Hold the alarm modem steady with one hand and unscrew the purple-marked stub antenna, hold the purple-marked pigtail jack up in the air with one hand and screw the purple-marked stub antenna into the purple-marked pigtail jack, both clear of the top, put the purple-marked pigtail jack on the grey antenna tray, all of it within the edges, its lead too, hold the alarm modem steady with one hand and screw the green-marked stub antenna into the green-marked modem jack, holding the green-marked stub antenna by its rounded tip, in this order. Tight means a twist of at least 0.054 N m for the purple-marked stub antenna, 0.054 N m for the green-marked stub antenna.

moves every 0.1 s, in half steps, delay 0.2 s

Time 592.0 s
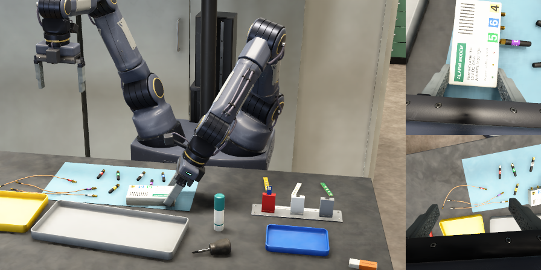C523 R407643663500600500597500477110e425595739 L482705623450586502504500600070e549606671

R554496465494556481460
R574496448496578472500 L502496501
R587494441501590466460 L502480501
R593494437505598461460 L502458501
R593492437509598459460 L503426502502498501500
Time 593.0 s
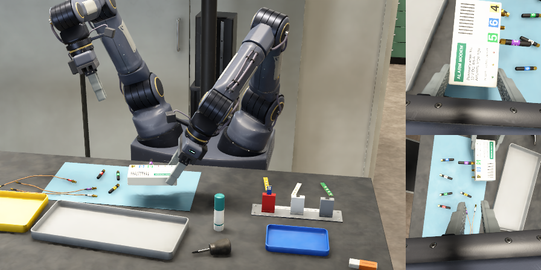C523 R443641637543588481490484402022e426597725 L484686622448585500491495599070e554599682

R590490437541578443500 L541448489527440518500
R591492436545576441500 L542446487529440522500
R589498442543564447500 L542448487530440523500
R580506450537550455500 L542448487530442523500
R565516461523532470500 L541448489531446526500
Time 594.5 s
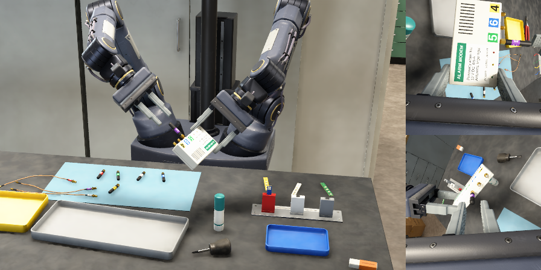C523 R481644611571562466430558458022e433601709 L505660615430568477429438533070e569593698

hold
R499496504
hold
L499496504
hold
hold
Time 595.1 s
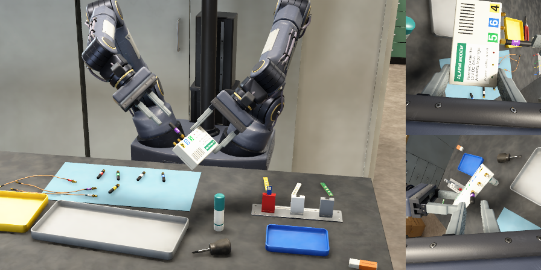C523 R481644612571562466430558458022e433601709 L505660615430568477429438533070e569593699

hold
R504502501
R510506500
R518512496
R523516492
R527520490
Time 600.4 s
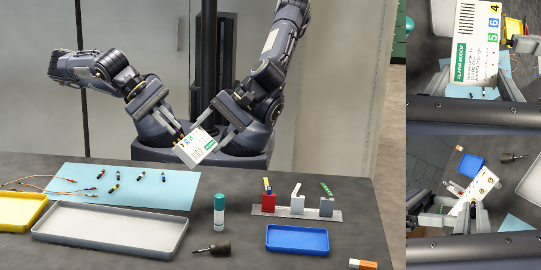C523 R489650608571562466430558458008e405634691 L504660615430568477429438534070e569593699

hold
hold
hold
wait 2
R500500503507504498500
R500500503535528484500
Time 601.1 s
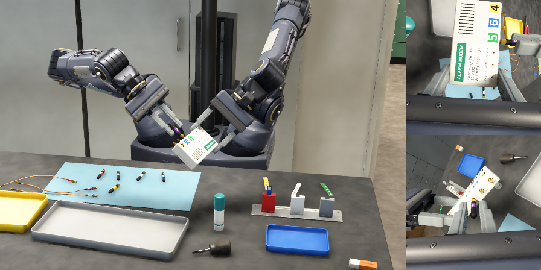C523 R489650608571562466430558458018e405634691 L504660615430568477429438533070e569593699

R500498503563554470500e507482508
R500496503578568463500
R502498501581570463500
R502498501581570463500
R499498502582572461500
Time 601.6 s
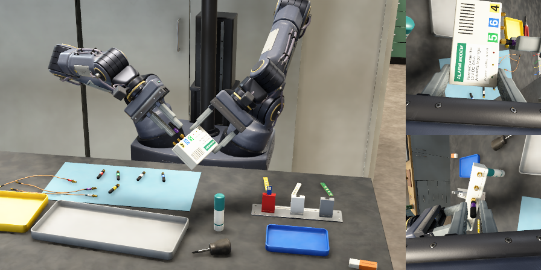C523 R489650608571562467441578517018e407629694 L504660615430568477429438533070e569594699

R500498503581570463500
R500498503581570463500
R502498501579570462500
R499498502581570463500
R499498502582570461500
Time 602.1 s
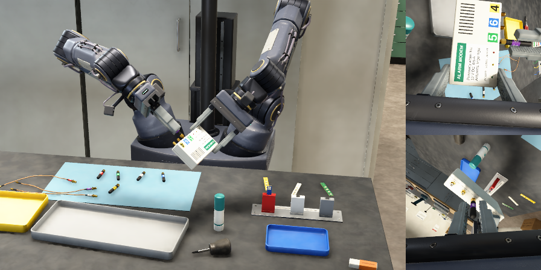C523 R489650608571562466503545589018e412620698 L504660615430568477429438533070e569594699

R499498502582570461500
R500500503582570461500
R500498503582570461500
R500498503581570463500
R500498503581570463500e516484505
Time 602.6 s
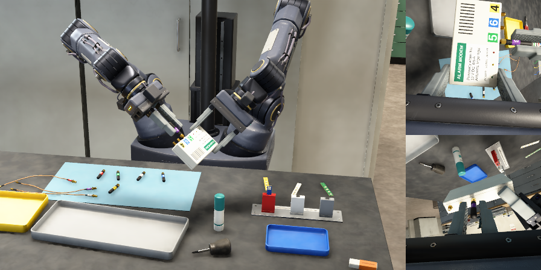C523 R489650608571562466563466570018e417614701 L504660615430568477429438533070e569594699

R500498503579570462500
R499500502582570461500
R500498503582570461500
R500498503582570461500
R500498503582572461500
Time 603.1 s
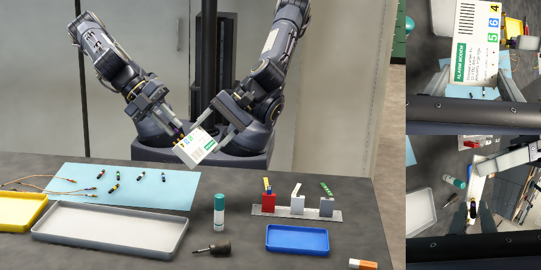C523 R489650608571562467559422481018e423609702 L504660615430568477429438533070e569593699

R500500503582570461500
R500500503582570461500
R499498502582570461500
R500498503581570463500
R500498503581570463500
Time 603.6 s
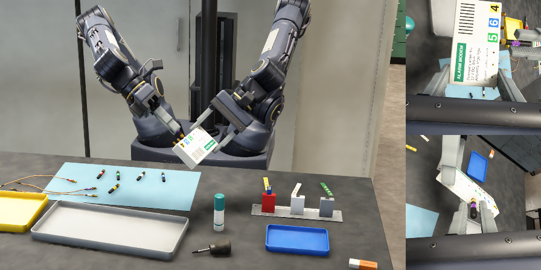C523 R489650608571561467495456410018e428605704 L504660615430568477429438533070e569593699

R500498503582572461500
R499498502582572461500
R500500503581568463500
R500500503577566465500
R502498501550542477500
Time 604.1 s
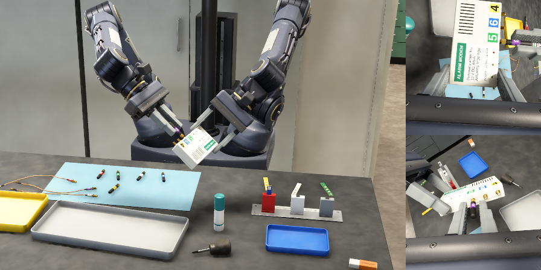C523 R489650608571562466437534430018e434603705 L504660615430568477429438533070e569593699

R500498503517516490500
R499500502
hold
R500498503499500502482
R500498503
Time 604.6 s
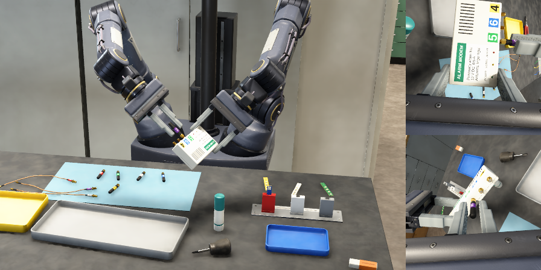C523 R489650608571561466430560461018e436602705 L504660615430568477429438533070e569593699

R500498503500500500500
hold
R499498502495494504500
R499498502464470518500
R499498502432442531500
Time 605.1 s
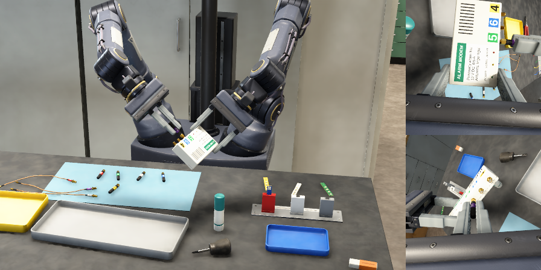C523 R489650608571562466430560461008e436602705 L504660615430568477429438533070e569593699

R499498502418428539500
R499500502414426541500e473514492
R499498502413426539500
R499498502413426539500
R499498502411426541500
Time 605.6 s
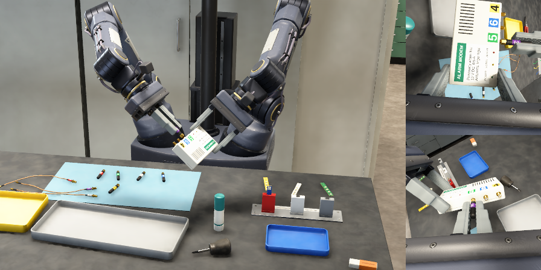C523 R489650608571562466460496408008e430605704 L504660615430568477429438533070e569593699

R499498502410424543500
R499498502413424542500
R500498500414426541500
R500498500413426539500
R500498503413426539500
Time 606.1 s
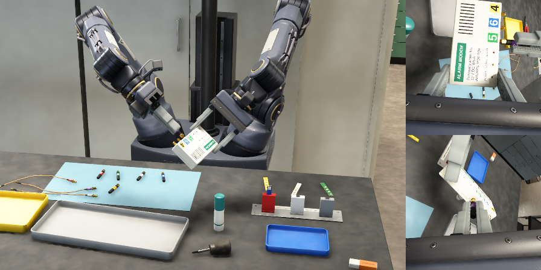C523 R489650608571562467535428441008e424608703 L504660615430568477429438533070e569593699

R500498503411426541500
R500498503411426541500
R502498501413426539500e474526488
R500498500411424541500
R499496502414426541500
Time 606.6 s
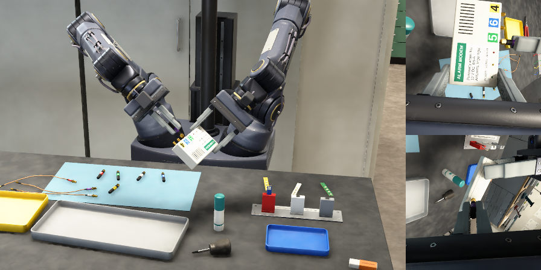C523 R489650608571562467570441541008e418613701 L504660615430568477429438534070e569593699

R500496503413426539500
R500498503414426538500
R500498503411424541500
R500498503411424541500
R500498503413424539500
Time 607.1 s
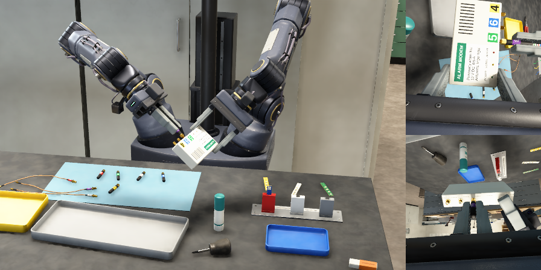C523 R489650608571562467526521594008e413619698 L504660615430568477429438533070e569593699

R500498503410422540500
R500498503411424541500
R500498503413424539500e480542480
R500498503414424538500
R499500502413424539500
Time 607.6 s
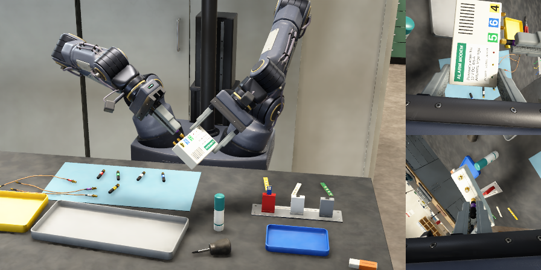C523 R489650608571562466452577542008e408628694 L504660615430568477429438534070e569593699

R499498502418430539500
R500498503450456523500
R500498503481484508500
hold
R500498503500500500500
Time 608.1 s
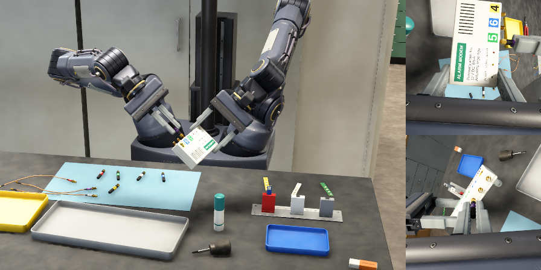C523 R489650608571562466430560461008e405634691 L504660615430568477429438533070e569593699

R500498503500500500510
hold
hold
hold
hold
hold
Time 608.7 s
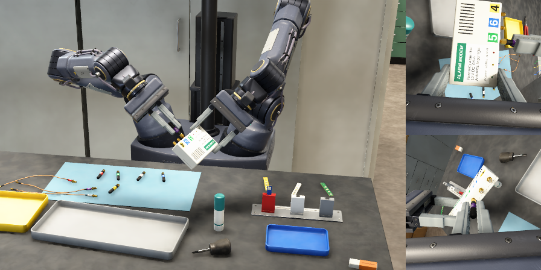C523 R489650608571562466430560461018e405634691 L504660615430568477429438533070e569593699

R500500503505504496500
R500500503535530484500
R499498502566556469500
R502496501581570463500
R502498501585574461500
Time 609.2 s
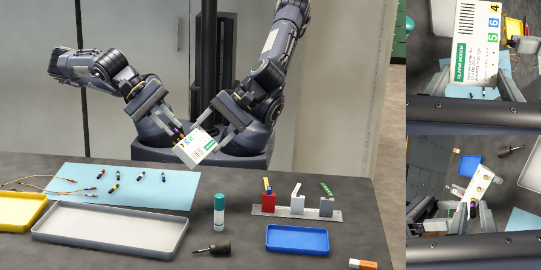C523 R488650608571562466433573492018e406632693 L504660615430568477429438533070e569593699

R500498503585574461500
R500498503583572460500
R500498503583572460500
R499498502585574461500
R502498501585574461500
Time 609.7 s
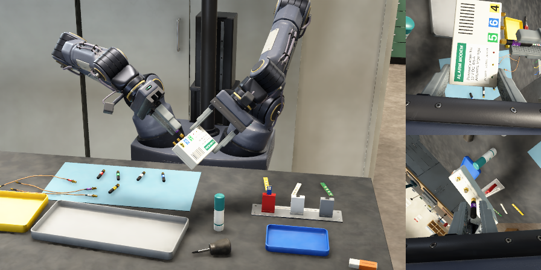C523 R489650608571561466486559579018e410623697 L504660615430568477429438533070e569593699

R502498501585572461500e517480508
R500498503583570460500
R499498502586574459500
R500498503585572461500
R500498503585574461500
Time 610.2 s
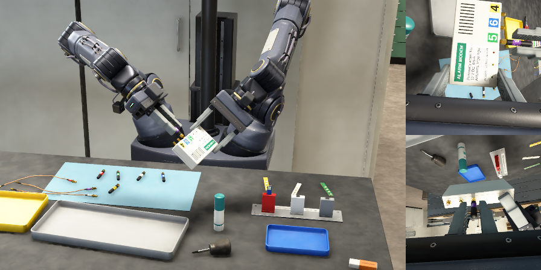C523 R489650608571561466555481582018e415616700 L504660615430568477429438533070e569593699

R499500502583572463500
R499498502585572461500
R500498503586574459500
R500498503583572460500
R500500503583572460500
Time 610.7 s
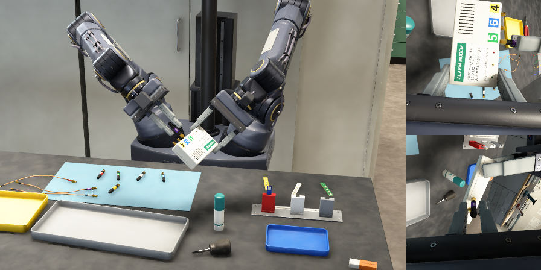C523 R488649608571562467564423496018e421610702 L504660615430568477429438533070e569593699

R500500503585574461500
R500498503585574461500
R500498503585572461500
R500500503583572460500
R500498503585574461500
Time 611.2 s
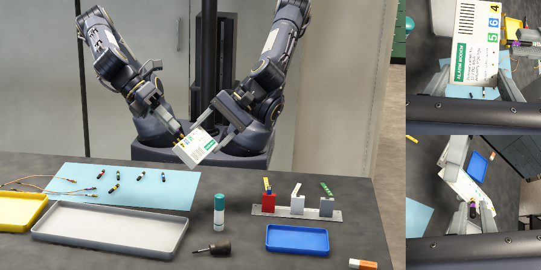C523 R489650608571562467505448415018e427606704 L504660615430568477429438533070e569593699

R500498503585574461500
R500498503583572460500
R500498503585572461500
R499498502585572461500e516496499
R499500502583574460500
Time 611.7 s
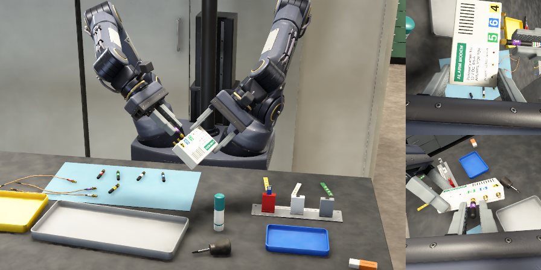C523 R489650608571562467440529425018e433603705 L504660615430568477429438533070e569593699

R499500502579570462500
R500498503550544477500
R500498503520516493500
R500498503503502500500
hold
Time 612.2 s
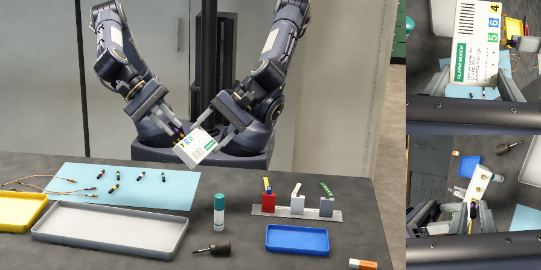C523 R488650608571562466431571484018e436602705 L505660615430568477429438533070e569593699

hold
R500498503500500500482
hold
hold
hold
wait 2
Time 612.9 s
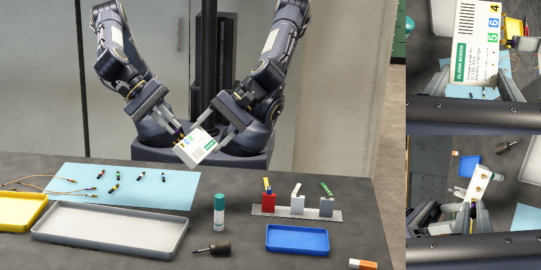C523 R489649608571562466431571484008e436602705 L504660615430568477429438533070e569593699

R500500503493494502500
R500500503465470516500
R500498503434444531500
R500498503419430537500
R500498503414426541500
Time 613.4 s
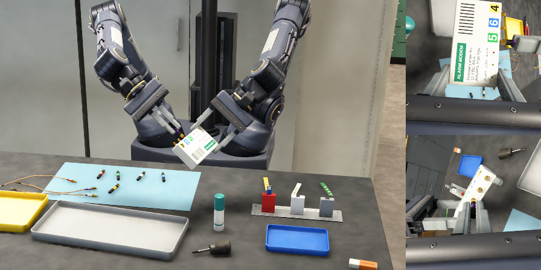C523 R489649608571562466430555454008e435602705 L505660615430568477429438533070e569593699

R500498503414426541500
R500498503415426539500
R500500503415428539500
R500500503414426541500
R500498503415428539500
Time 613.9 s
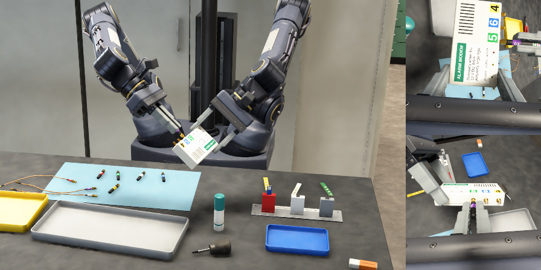C523 R489650608571562466478474406008e429605704 L505660615430568477429438533070e569593699

R500498503415426539500
R500500503415428539500e472518491
R500500503414426541500
R500500503415428539500
R500500503413426539500
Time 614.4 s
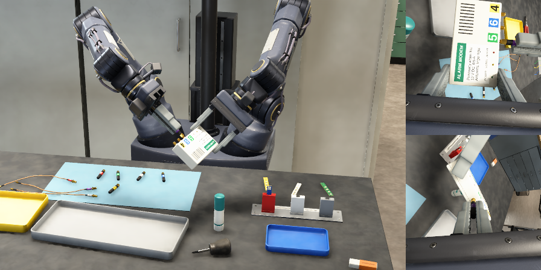C523 R489650609571562466548422459008e423608703 L505660615430568477429438534070e569593699

R500498503414426541500
R500498503414426541500
R502500501414426541500
R499500502414426541500
R499498502414426541500
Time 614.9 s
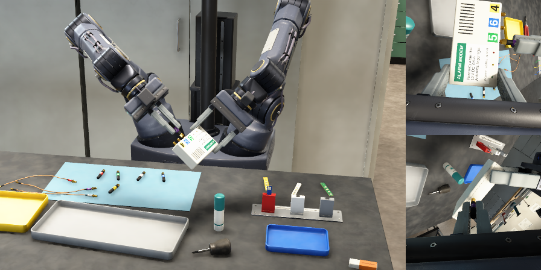C523 R489650608571562466568454558008e417613701 L505660615430568477429438534070e569593699

R499498502415426539500
R500498503415426539500
R500500503415428539500
R500498503415428539500e478536483
R499498502415426539500
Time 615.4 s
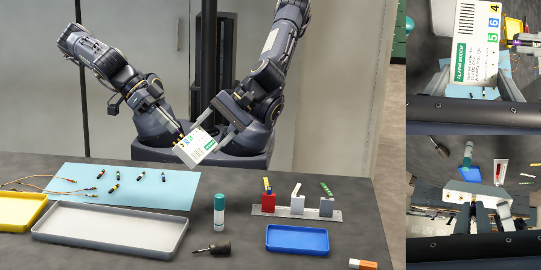C523 R488650608571562466513536592008e412619698 L504660615430568477429438534070e569593699

R499498502415426539500
R500498503415428539500
R500498503415428539500
R500496503414426541500
R499496502418428539500
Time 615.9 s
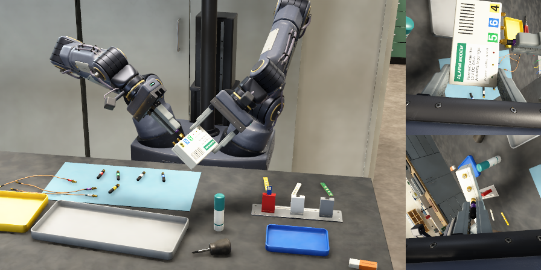C523 R488649608571562466444579526008e407629694 L504660615430568477429438534070e569593699

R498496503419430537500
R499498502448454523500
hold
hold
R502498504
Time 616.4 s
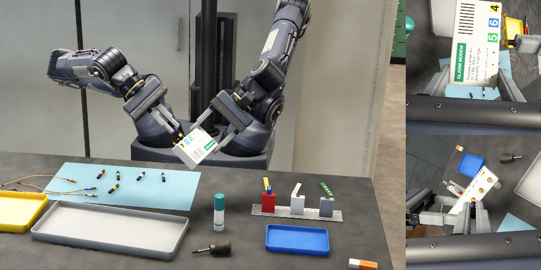C523 R488649608571561466430558457008e405635691 L504660615430568477429438533070e569593699

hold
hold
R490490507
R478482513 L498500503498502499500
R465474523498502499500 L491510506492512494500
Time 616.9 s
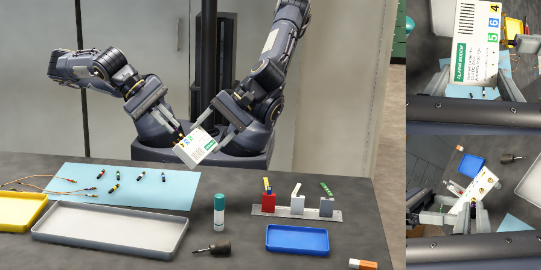C523 R487648609571561466430558458008e405634692 L504660615430568477429438533070e569593699

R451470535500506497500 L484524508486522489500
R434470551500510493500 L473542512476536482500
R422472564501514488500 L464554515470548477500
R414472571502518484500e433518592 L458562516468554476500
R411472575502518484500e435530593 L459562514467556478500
